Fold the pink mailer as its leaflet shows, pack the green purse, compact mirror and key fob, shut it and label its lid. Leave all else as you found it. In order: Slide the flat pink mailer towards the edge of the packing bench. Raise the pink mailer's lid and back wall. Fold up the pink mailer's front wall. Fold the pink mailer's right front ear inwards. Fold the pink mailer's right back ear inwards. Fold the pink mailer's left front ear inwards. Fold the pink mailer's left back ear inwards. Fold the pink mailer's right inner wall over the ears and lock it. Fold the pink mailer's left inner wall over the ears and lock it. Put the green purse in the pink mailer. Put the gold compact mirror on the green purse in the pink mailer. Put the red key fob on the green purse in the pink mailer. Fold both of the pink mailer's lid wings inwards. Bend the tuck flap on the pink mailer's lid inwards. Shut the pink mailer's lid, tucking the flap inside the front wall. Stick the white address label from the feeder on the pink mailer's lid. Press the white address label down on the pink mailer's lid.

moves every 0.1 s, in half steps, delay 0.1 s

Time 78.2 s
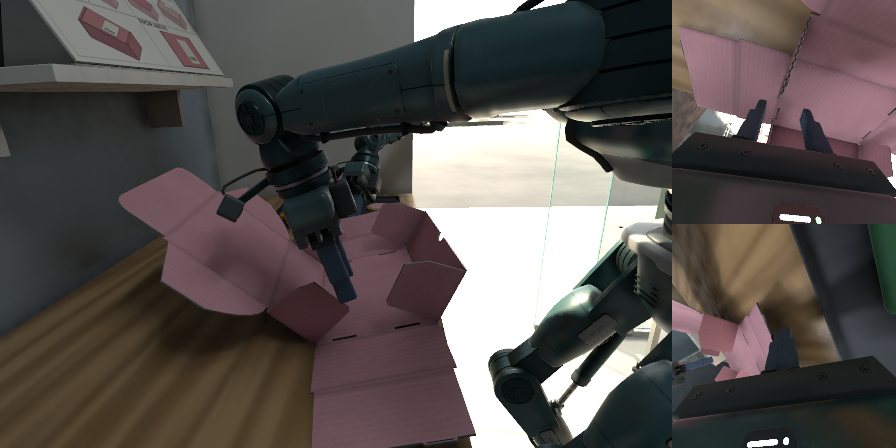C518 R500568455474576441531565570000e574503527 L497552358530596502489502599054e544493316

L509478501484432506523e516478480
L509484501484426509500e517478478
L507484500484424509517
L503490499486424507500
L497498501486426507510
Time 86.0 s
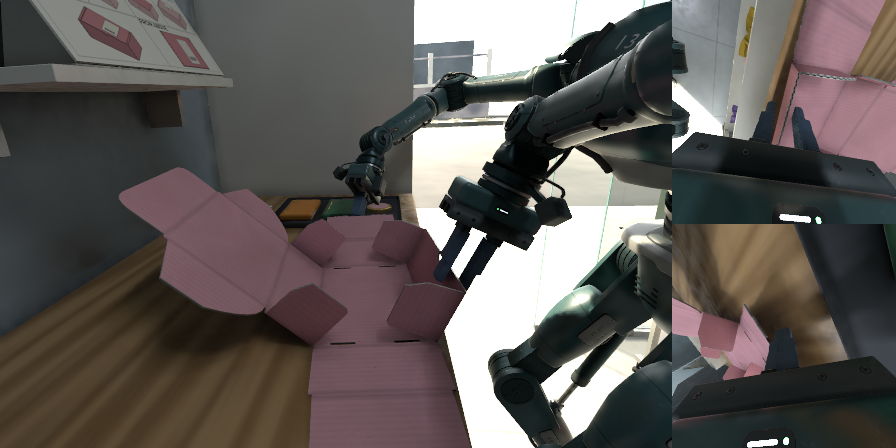C518 R501569452471577443534564569000e574502527 L531561370456590500410456501026e558491298

L468444479499500480536
L446450469500500471500
L436458462499500466536
L429466462500500464500
L426476467502500465530
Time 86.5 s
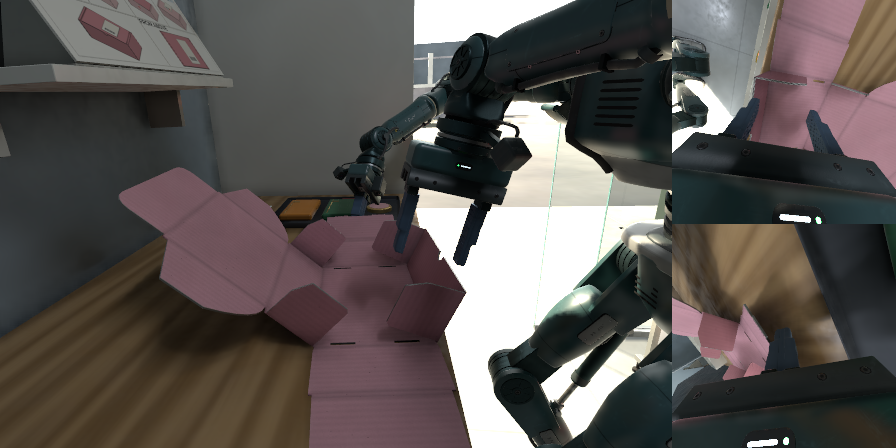C518 R501569452471577443534564569000e574502527 L520548363477597499403477501071e563485295

L421492474501498467500e463488538
L415504479498498470525
L411508481499500473500
L417510483501500474500
L447506489500500483500
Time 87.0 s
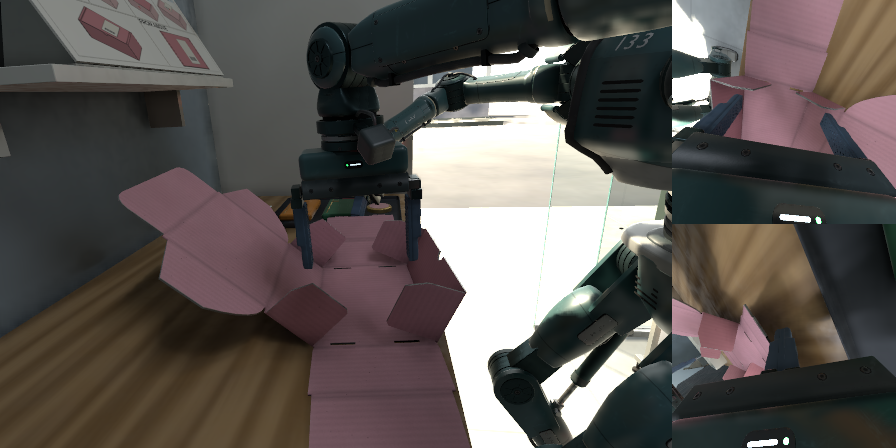C518 R501569452471577443534564569000e574502527 L498547356506600500400506500110e553484306

hold
L498500499
hold
hold
hold
L498500499
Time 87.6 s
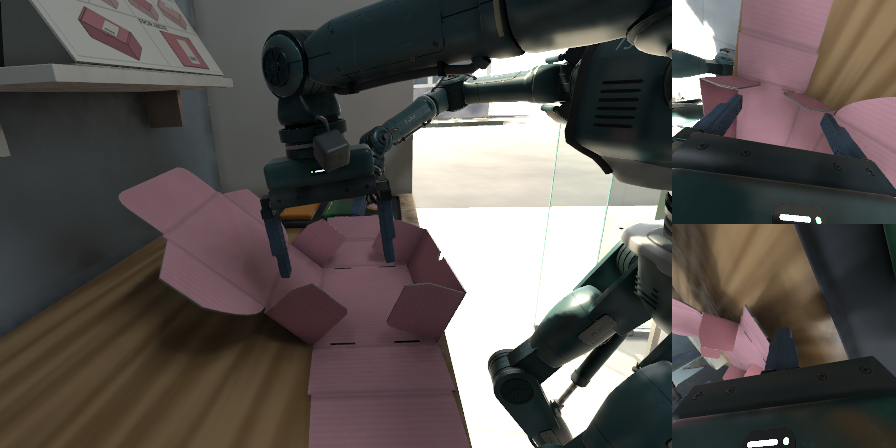C518 R501569452471577443534564569000e574502527 L494547355511599500401511500110e548485311

L498502496
hold
hold
hold
L499512502
